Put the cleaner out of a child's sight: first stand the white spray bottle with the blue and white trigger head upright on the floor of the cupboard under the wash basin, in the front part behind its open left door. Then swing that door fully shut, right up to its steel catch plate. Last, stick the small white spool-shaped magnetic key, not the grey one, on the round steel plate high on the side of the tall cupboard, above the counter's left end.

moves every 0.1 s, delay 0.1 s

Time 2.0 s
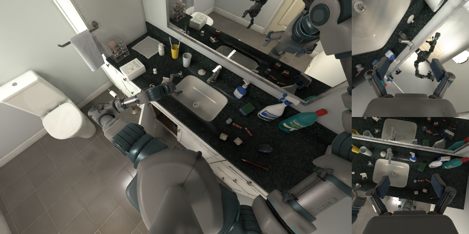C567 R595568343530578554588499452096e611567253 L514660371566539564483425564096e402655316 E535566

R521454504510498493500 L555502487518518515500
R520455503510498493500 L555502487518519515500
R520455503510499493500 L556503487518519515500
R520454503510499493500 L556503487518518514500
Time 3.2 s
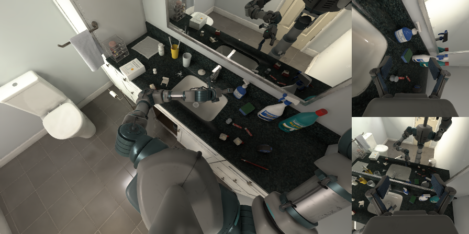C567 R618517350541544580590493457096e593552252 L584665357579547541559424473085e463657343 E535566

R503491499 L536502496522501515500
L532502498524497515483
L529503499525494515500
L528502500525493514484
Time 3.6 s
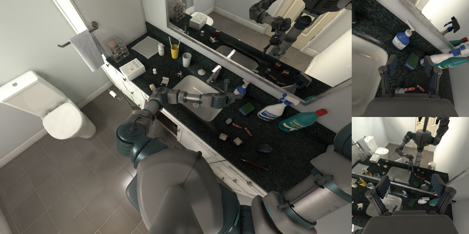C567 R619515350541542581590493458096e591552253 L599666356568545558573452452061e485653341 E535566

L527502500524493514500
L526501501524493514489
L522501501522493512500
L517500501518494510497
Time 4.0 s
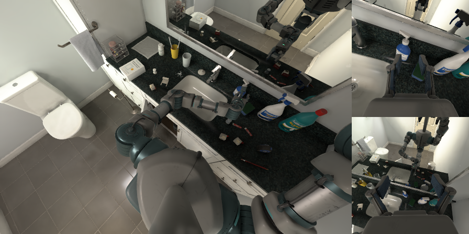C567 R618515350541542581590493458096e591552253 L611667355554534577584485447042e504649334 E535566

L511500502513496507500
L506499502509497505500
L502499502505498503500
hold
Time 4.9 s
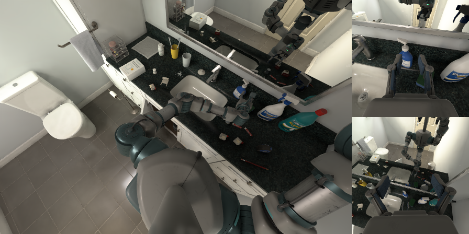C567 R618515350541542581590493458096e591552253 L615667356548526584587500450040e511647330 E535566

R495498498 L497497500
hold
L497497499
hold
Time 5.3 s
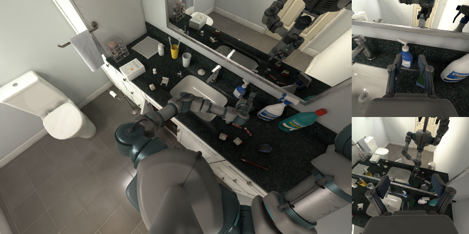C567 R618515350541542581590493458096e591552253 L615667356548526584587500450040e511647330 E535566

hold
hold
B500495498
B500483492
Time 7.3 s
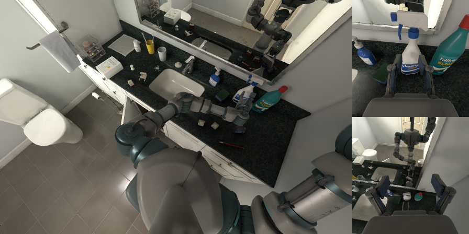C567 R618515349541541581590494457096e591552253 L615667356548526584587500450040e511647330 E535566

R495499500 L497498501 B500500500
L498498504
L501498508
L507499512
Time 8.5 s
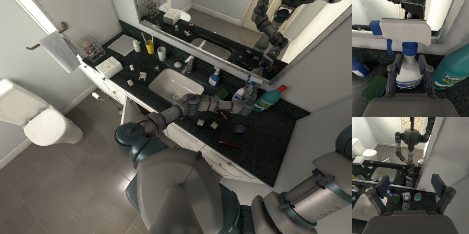C567 R618515349541542581590493457096e591552252 L626667373548526584587500450040e520641323 E535566

L502497507
L500498502
hold
hold
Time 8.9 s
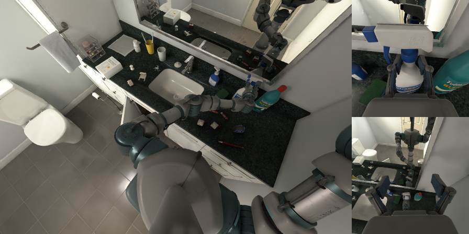C567 R618515349541541581590493457096e591552252 L628667375548526584587500450040e522641322 E535566

L497498500500500500460
hold
hold
hold
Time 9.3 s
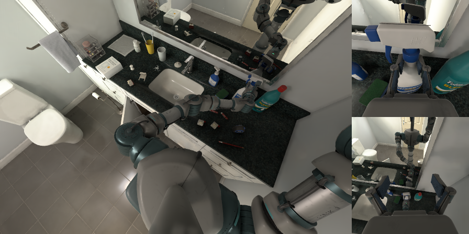C567 R618515349541541581590493457096e591552252 L627667375548526584587500450030e522641322 E535566

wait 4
L499498498
hold
hold
hold
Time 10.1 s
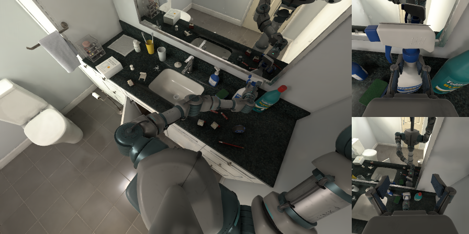C567 R618515349541541581590493457096e591552252 L628667375548526584587501450030e522641322 E535566

L498494497
L497489495
L495480493500500499500
L492472491
L486467490
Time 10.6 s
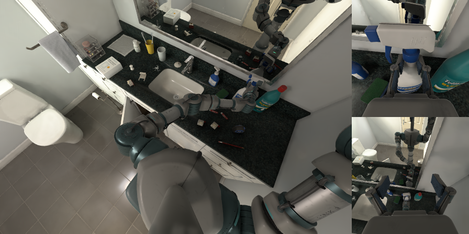C567 R618515349541542581590493457096e591552252 L626663372548527583587500450030e519639325 E535566

L479466494501499499500
L470471500
L462477506501498499500
L453483512
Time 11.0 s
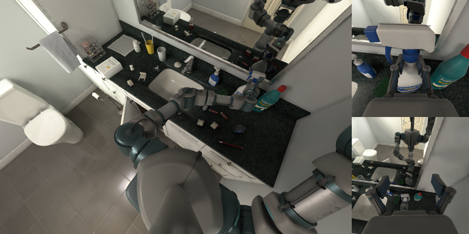C567 R618515349541541581590493457096e591552252 L617653371547527584587500451030e509638335 E535566

L448488516501497498500e459500527
L445492519501497499500
L444492519501497499500
L444492519501497499500
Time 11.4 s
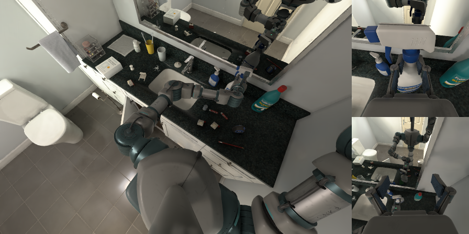C567 R618515349541541581590493457096e591552252 L596650377545527585588500453030e489638346 E535566

L444491519501497499500
L445491518501497499500
L445492518502497499500
L445492518502497499500
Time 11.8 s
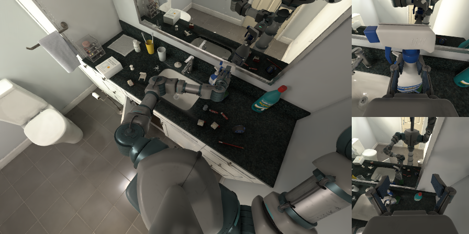C567 R618515349541542581590493457096e592552251 L573648384542527586590499456030e468638351 E535566

L445492518501497500500
L445491518501497500500
L445491518501496499500
L445492517
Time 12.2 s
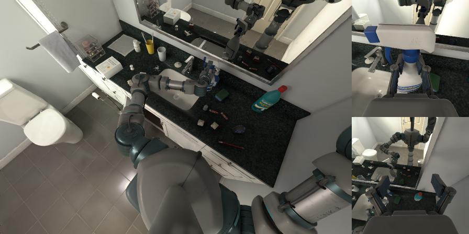C567 R618515349541542581590493457096e592552251 L550647392539527588592500460030e446635350 E535566

L446492517501497500500
L446491517502497500500e453485489
L447492516501497500500e454485486
L447493516501497500500e455485483
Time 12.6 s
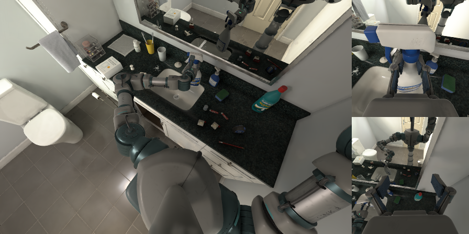C567 R618515349541542581590493457096e593552251 L527645400536526590593499463030e424629345 E535566

L447493516501497500500e459484481
L446493515501496501500
L447494512501495501500
L448495507501493500500
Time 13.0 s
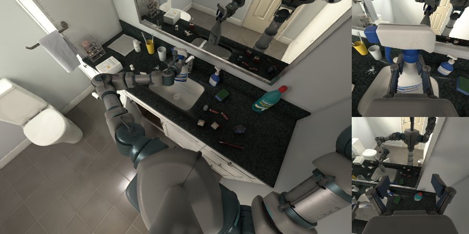C567 R619514349541542581590493457096e593552251 L503644407531527591595499468030e407622335 E535566

L449498502501491500500
L449501495501488501500
L450503490501485501500
L450505485500482500500
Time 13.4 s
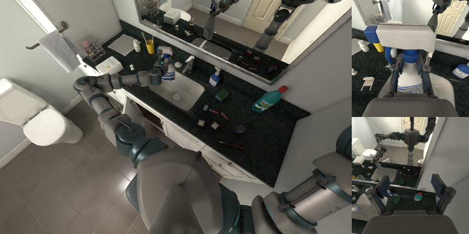C567 R619514349541542581590493457096e593552251 L481645407517526595598500482030e397617326 E535566

L451507482500481499500
L451507480501481500500
L451507480501480500500
L450507481500480500500
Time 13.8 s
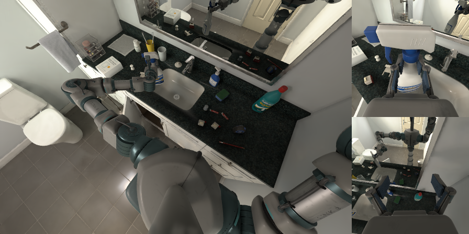C567 R619514349541542581590493457096e593552251 L460649400491526596600500509030e392613319 E535566

L450508481500480500500
L449508480501480500500
L450508480500480500500
L450508480500480501500
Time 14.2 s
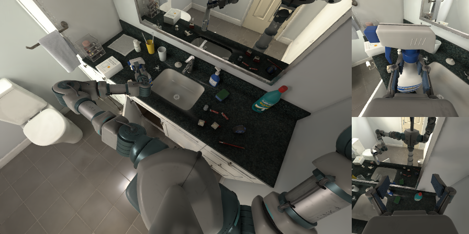C567 R619514349541542581590493457096e593552251 L438654393465526590593499537030e389609314 E535566

L450507479500480501500e493495490
L450507479500480500500e495498490
L450507479500480500500
L452509479501481501500
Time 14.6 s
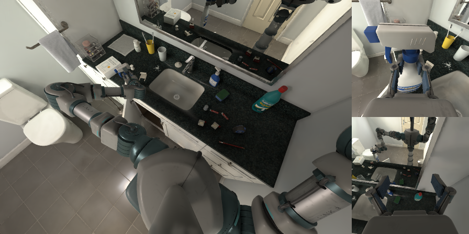C567 R619514349541542581590493457096e593552252 L417659385441527576579500562030e386606309 E535566

L454510480501482501500
L463515480500486500500
L473521481500491500500
L486529482500497500500
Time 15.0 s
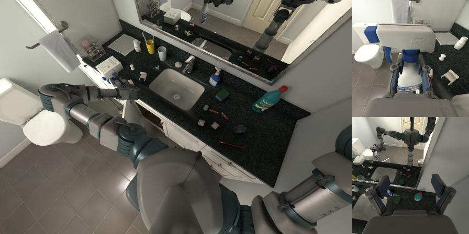C567 R619514349541542581590493457096e594552252 L399665377425526561563499578030e385604307 E535566

L497536484499502500500
L507543485499508500500
L514547485499512501500
L518549485499513501500
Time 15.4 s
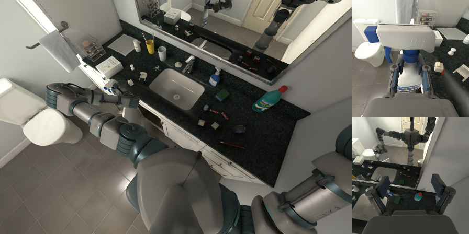C567 R620514349541542581590493457096e594552252 L398683371430526566568499573030e389611314 E535566

L519549486499513500500
L518549486499514500500
L517549485499513500500
L515549486499510500500e520539514
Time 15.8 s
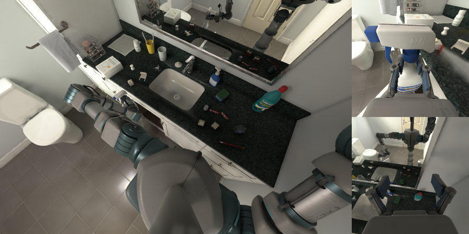C567 R620514349541542581590493457096e593552252 L406706366445525579582499557030e395626322 E535566

L512549489499506500500e524540514
L508549492499501500500
L504550493499496500500
L499549494499491500500
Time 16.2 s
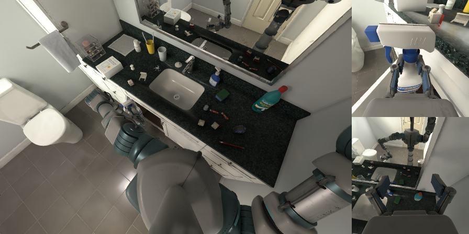C567 R620515349541542581590493457096e594552252 L410730363450526583586499552030e406645326 E535566

L496546496499488500500
L495540497499488499500
L496531497499489499500
L497520497499492499500
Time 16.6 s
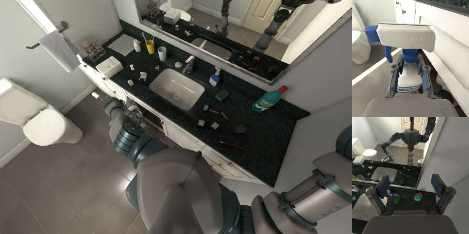C567 R619515349541542581590493457096e594552252 L408750362438526574577500564030e417661325 E535566

L498511497499495500500
L498503498500497500500
hold
hold
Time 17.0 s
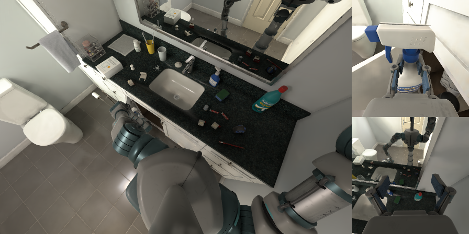C567 R619514349541542581590493457096e594552252 L407756361433527570572500569030e420664324 E535566

hold
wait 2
L502496499
hold
L502496499
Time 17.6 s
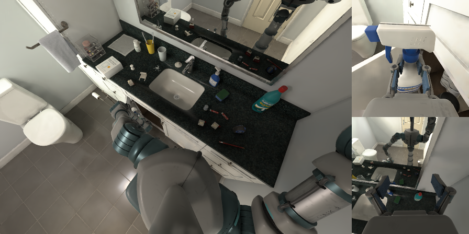C567 R619514349541542581590493457096e594552252 L408756362433527570572500569030e420664324 E535566

hold
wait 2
L500497498
R501502497e496504505 L500499498
R501506497e496509506 L501503498e499506499
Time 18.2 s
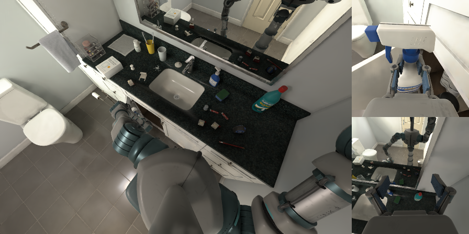C567 R619515349541541581590493457096e594552252 L408756362433527570572500569030e420664324 E535566

R501510497e496513506 L501506499e497510498
R501512496e496516506 L500509499e496513497
R500515496e496519506 L500512499e496516497
R500518497e497522506 L501515498e497520497
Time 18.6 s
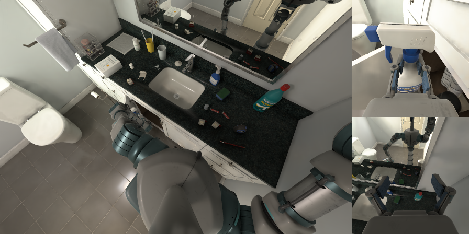C567 R619515349541542581590493457096e594553253 L407756361433527570572500569030e418665322 E535566

R501521497e500524505 L501518498e498522497
R501524497e504526505 L500521498e499524497
R501526497e506528505 L500522498e500525496
R501523497e503526505 L501520499e499523497
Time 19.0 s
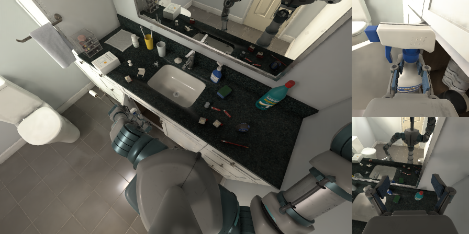C567 R618516348541541581590493457096e596556253 L407757360433527570572500569030e417666320 E535566

R501520496e498523505 L501517499e498521499
R501521497e497523505 L500518498e498521499
R500522497e499524505 L500519498500501501500e499523499
R501522497e499524506 L500519498e499523499
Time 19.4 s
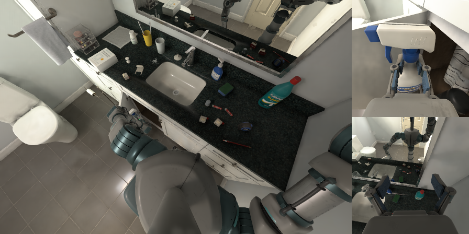C567 R617517347541541581590493457096e596557253 L406757359434527570573500569030e415667317 E535566

R502522497e498524506 L501518498e499522500
R501522497e498524506 L500518499e499522500
R501522497e499524506 L500519499e499523499
R501522498e499524506 L500519498e499523499
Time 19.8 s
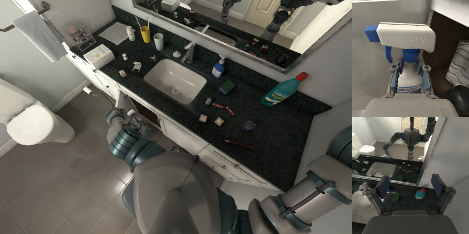C567 R616517344541542581590493457096e595558251 L404757356434527570573501569030e413667315 E535566

R501523498500500500500e500524506 L500520498e499523499
R501523497e501525506 L500520498e500523500
R501523497500500501500e502525506 L500520498e500523500
R501521497e501524506 L501518499e499522500
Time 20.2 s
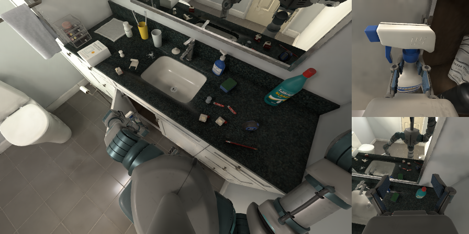C567 R613518341541542581590493457096e595559249 L401758352434527570573501569030e410667311 E535566

R501520498e500522506 L500517499e498520500
R501521498e501524507 L500518498e499521500
R501521497e501524507 L501518498e500522501
R501522498e502524507 L501519498e500522501
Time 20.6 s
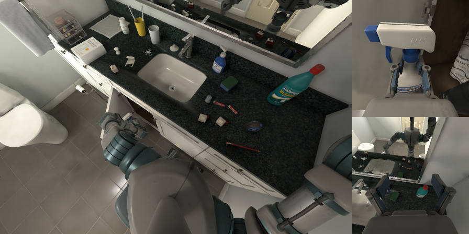C567 R611517337541542581590493457096e593560246 L398757347434527570573501569030e406667306 E535566

R501522498e503525507 L500519499e500523501
R501521498e502524507 L500518499500500501500e499522501
R501521497e501524507 L500518499e499521501
R501523497e503526508 L500520498e500523501
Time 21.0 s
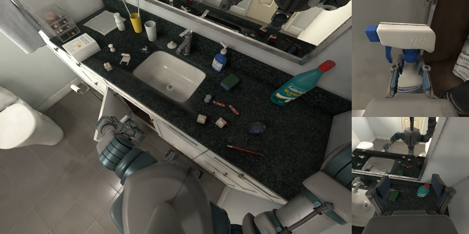C567 R606517331541542581590493457096e591560242 L393757341433527570573501569030e401666300 E535566

R501523498e504526509 L501521498500500500500e500524501
R501521498e502524508 L501519499e500522501
R501520497500500500500e502523508 L500517499e499521501
R501521497e503524509 L500518499e500522501
